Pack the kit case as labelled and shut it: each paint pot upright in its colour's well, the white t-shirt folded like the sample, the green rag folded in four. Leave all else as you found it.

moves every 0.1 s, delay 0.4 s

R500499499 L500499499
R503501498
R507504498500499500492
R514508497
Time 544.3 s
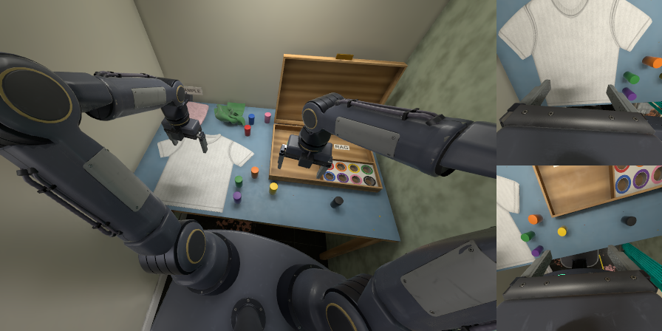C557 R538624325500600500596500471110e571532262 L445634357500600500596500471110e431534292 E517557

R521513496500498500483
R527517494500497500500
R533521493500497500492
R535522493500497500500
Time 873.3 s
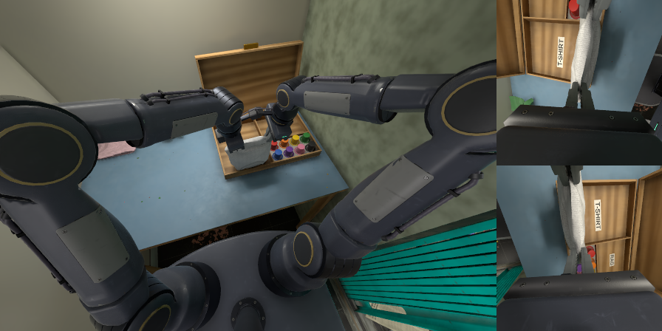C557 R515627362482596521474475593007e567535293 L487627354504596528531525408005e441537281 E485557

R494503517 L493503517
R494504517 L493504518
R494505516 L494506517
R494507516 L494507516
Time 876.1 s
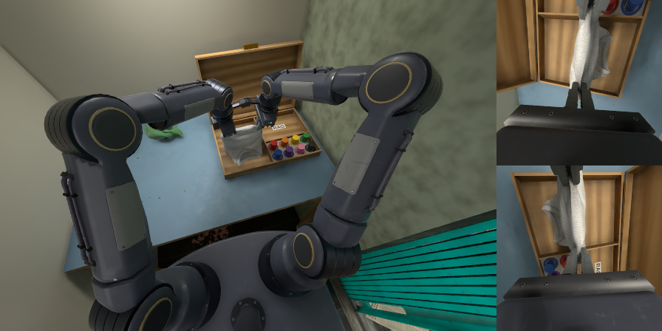C557 R508637385482596520474476594007e560546316 L480637377504596527531524408005e442549298 E485557

R495512513498500499500 L495513513
R495512513 L495512513499501499500
R495512513499500500500 L495512513498501499500
R495512514498500499500 L495512513
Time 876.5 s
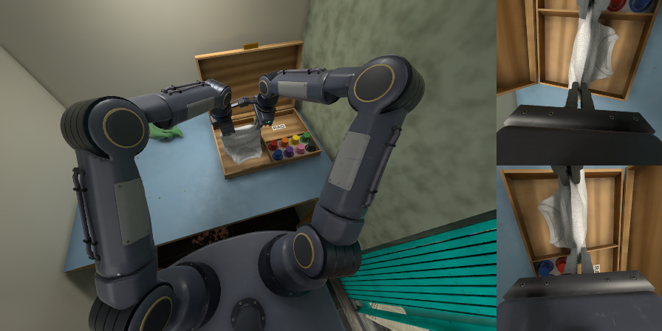C557 R507642390482597518474478594007e559549321 L478641381505597525531522408005e442553301 E485557

R495512514498500499500 L495513513499500500500
R496513513 L495513513498500500500
R496513512498500500500 L495513513498500499500
R496513512498500499500 L496514512498500499500
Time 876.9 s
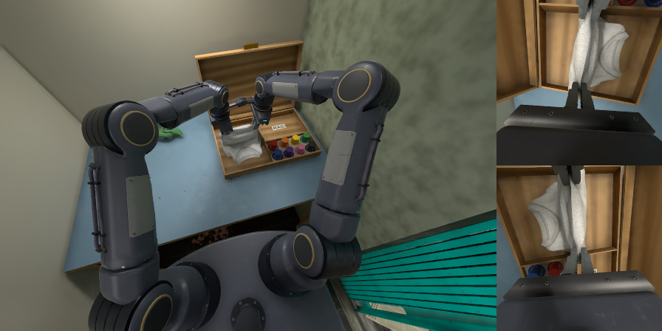C557 R505648397483598515474481595007e554557329 L476648388506597522531519407005e442562308 E485557

R495513512498499499500 L495514512498500499500
R495514512498499499500 L496514512498501499500
R496514512498500499500 L496513512498501499500
R496514512498500499497 L496514511
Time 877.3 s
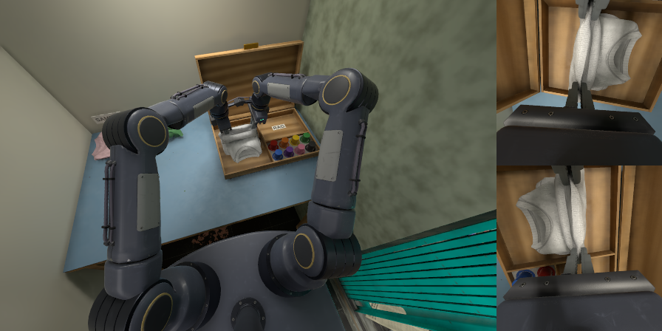C557 R503654403484598512473484595007e551564335 L474654394507598519531516406005e443571314 E485557

R496512511 L496513510499500500500
R497510508499500500500 L496510509499500500500
R498507506499500500500 L497507506499500500500
R498504503 L498504503499500500500
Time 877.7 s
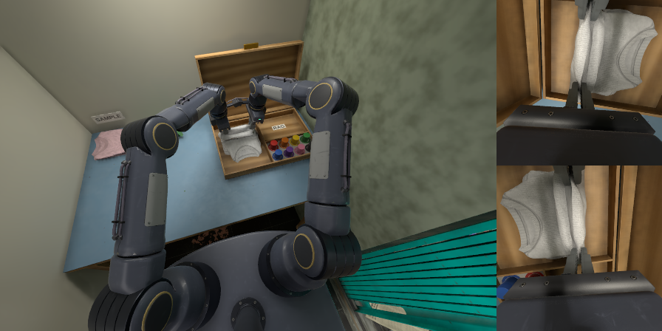C557 R501660408485599509472487595007e548570339 L473659399508598516530513406005e444578317 E485557

R499501501
L499500499
hold
hold
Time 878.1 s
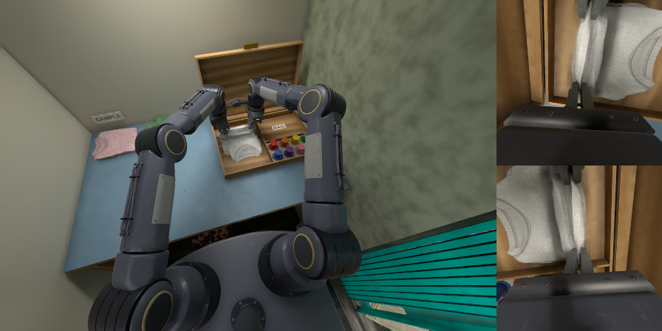C557 R500664411485599507472489595007e545577343 L472664403508599514530511405005e446587320 E485557

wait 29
R498500501500500500505 L499500501501500500510
R498500503501500500515 L498500503502500500517
R498500504503500501500 L498501504503500500500
R498500504504501501519 L498500503504500501525
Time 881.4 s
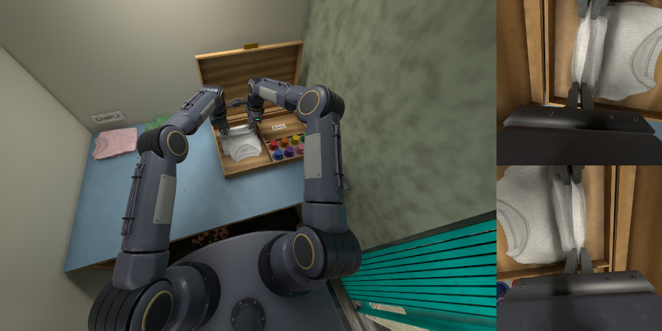C557 R500664412485599507472489595007e544578343 L471664403508599514530511405005e446589321 E485557

R498500504504501501500 L498500503504499501500
R498500504505501501500 L498500504505499501500
R498499504505501501500 L498500504505500501500
R498498503505500502500 L498498503505500502500
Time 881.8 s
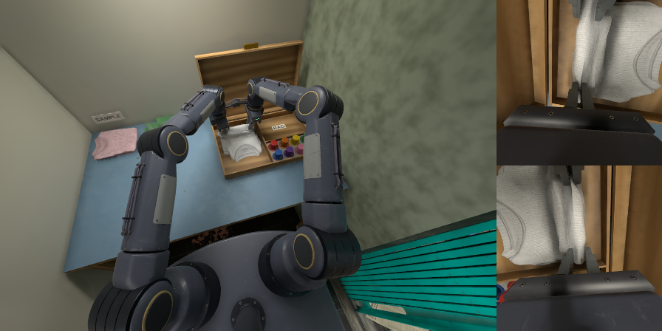C557 R500665414484598510472486595028e544579343 L471665405508598517531514406010e446589321 E485557

R498498504505500502500 L498498503504499502500
R499498505504501501500 L498497505504499501500
R498497506504501501500 L498497506505500501500
R497496505505500501500 L497496505505500501500
